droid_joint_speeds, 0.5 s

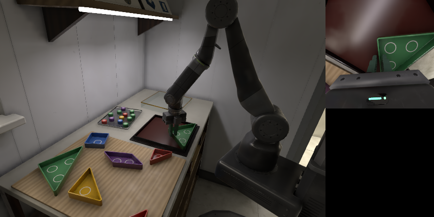R joints -25 40 108 -1 32 47, 435 101 36, -1 -1 -100, -37 -93 1, 16. Torso joints 469. Base. Camera -76 727 548, 63 -66 -42, -71 -71 6

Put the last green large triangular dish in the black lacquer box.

[-0.07, -0.18, -0.07, 0.00, 0.26, -0.15, 0.85, 0.000, 0.000, 0.000, 0.000]
